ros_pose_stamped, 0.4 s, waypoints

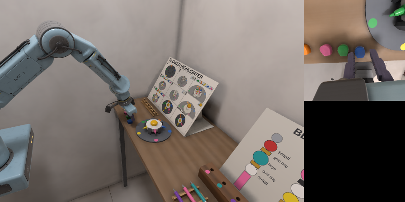R 646 87 40, 23 2 -97, 14 -99 1, 32. Base. Camera 403 -667 596, 38 77 -51, 90 -43 3
pose: {position: {x: 0.6463, y: 0.0873, z: 0.0400}, orientation: {x: -0.991, y: -0.070, z: -0.118, w: 0.004}}
gripper: {position: 0.0320}
base: {forward: 0.0000, left: 0.0000, turn_left: 0.000}

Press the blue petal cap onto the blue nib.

pose: {position: {x: 0.6461, y: 0.0886, z: 0.0380}, orientation: {x: -0.990, y: -0.066, z: -0.121, w: 0.007}}
